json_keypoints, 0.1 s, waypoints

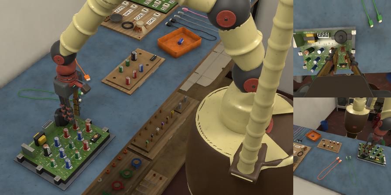R 605 130 864, 0 0 -100, -12 -99 0, 28. Camera -85 982 1961, 31 -66 -69, -90 -44 1
{"arm": {"points": [605.0, 130.2, 983.7, 607.6, 153.7, 863.7, 601.7, 106.4, 863.8]}}

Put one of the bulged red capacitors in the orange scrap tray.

{"arm": {"points": [604.1, 127.7, 952.8, 607.8, 150.6, 832.6, 601.8, 103.3, 832.9]}}
